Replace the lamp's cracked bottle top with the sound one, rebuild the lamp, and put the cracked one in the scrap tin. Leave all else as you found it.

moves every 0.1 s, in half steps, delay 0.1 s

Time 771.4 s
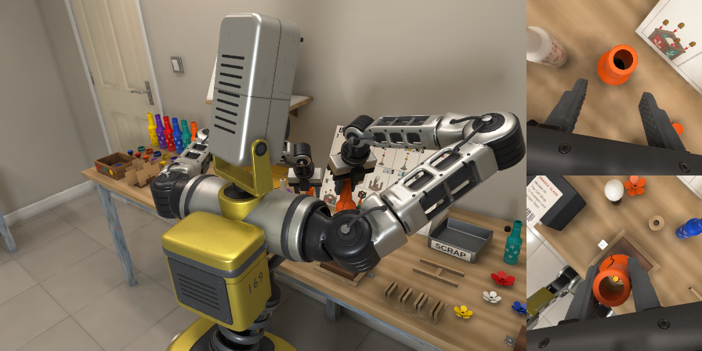C526 R541630484488591541596500527030e592572406 L522674555509591541598500479058e447605523

R510404492500502500500e490472475 L507526537
R536434473500512500500 L507526530
R563466452500520500500 L506522525
R580490439500526500500 L503512514
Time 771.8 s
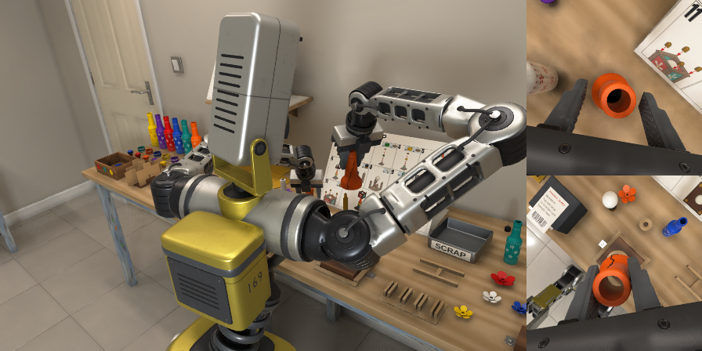C526 R546612480491591541598500522030e591567399 L523679563509591541598500479058e451609522

R588498434500528500500e520534411 L502504504500500500468
R589498433498528499500
R589498433498528499500 L500498500
R589500433498528499500
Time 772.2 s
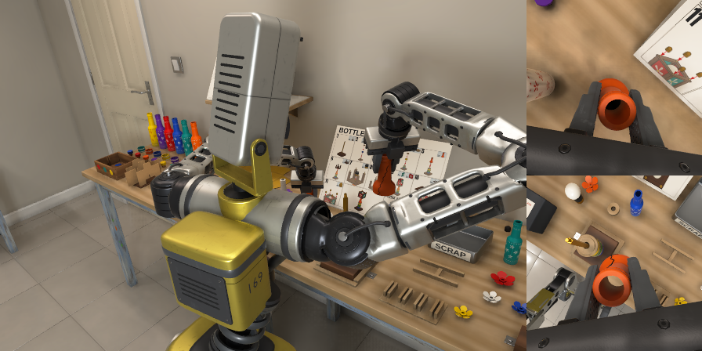C526 R565611465499591542600501501030e595574380 L524681565509591541598500479029e453610522

R589498433501528498500
R589498433501528498500 L498498499500500500495
R585498435498528499500
R570498447498522499500 L500500500
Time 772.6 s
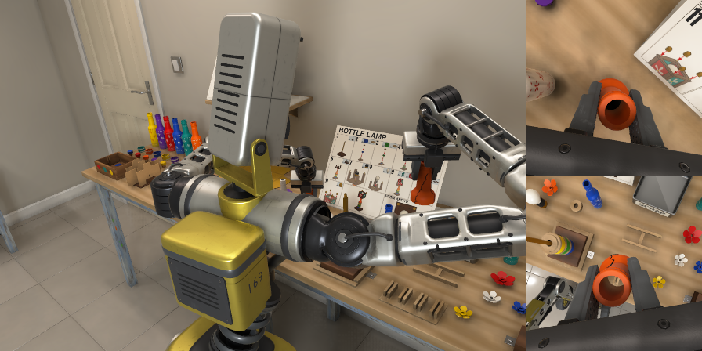C526 R584611450508590542598501481030e596588364 L524680564509591541598500479029e453610522

R549500462498516499500
R526500481
hold
hold
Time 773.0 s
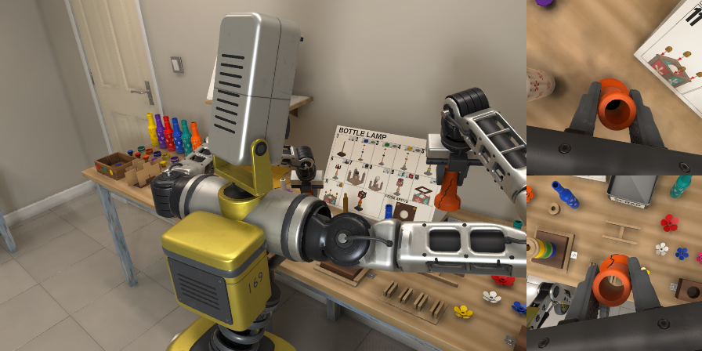C526 R592611443512591540596500471030e595595358 L524680564509591541598500479029e453610522

hold
L500474500
L500444496
L504418486
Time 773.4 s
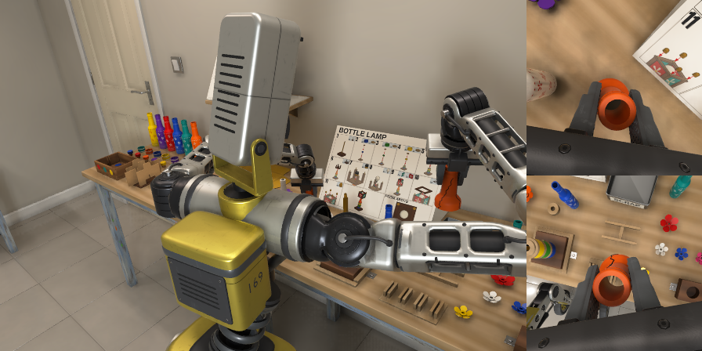C526 R592611443512591540596500471030e595595358 L524675564509591541598500479029e452607522

L507404474
L508398468
L508398465
L510404457500506500500
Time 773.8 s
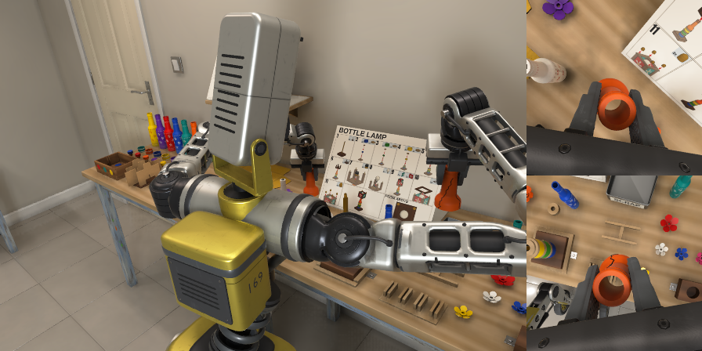C526 R592611443512591540596500472030e595595358 L525656559509591541598500479029e450599522

L513412449500512500500e494448491
L516424440500520500500
L521432428500530500500
L523442418500538500500
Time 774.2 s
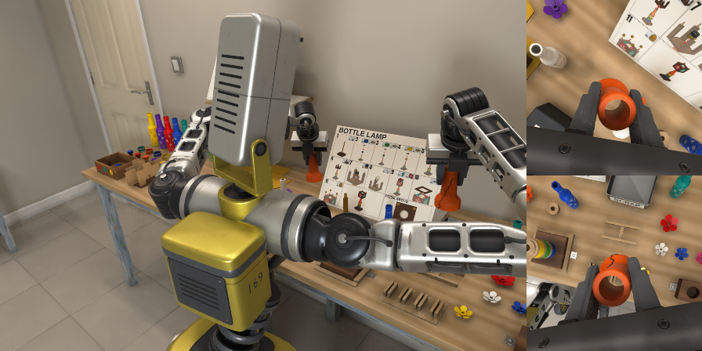C526 R592611443512591540596500472030e595595358 L528638546514591540595500468029e448588521

L525450410500544500500
L527456404500548500500
L529458400500550500500
L528460398500552500500
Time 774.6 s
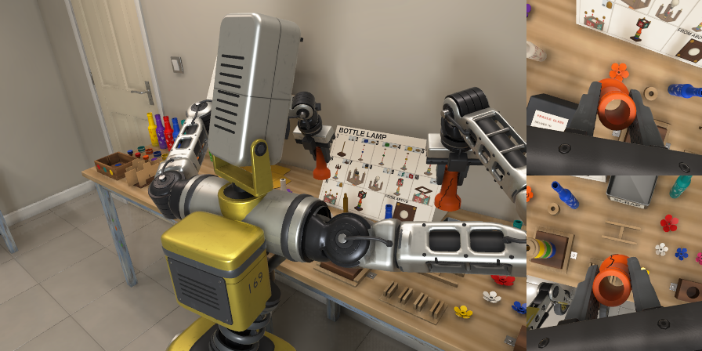C526 R592611443512591540596500472030e595595358 L534626523528590532575500434029e448582519

L528460398499552502500
L527458399497552501500
L525458398498550499500
L525464398500544500500
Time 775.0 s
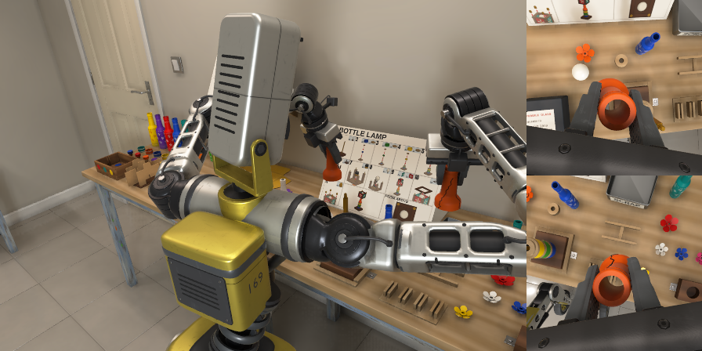C526 R592611443512591540596500471030e595595358 L539618504537591520548500412029e451579517

L523470402500534500500
L519482420500520500500
L513492445
R500500500 L506498471
